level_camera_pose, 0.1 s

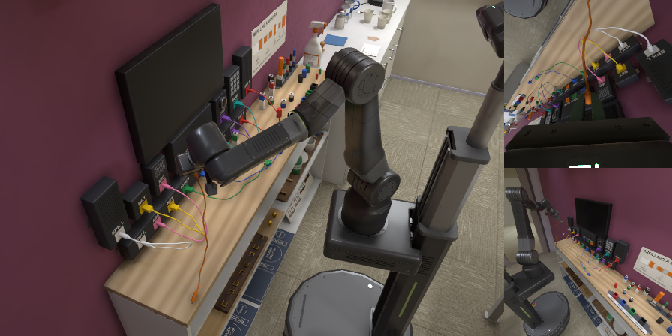R -152 743 809, -24 83 51, -90 0 -43, 11. Base. Camera 1113, 0 67 74, 100 0 0
R462686452476583551410500457011 B500500500

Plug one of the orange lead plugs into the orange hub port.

R458676445472582549413500450000
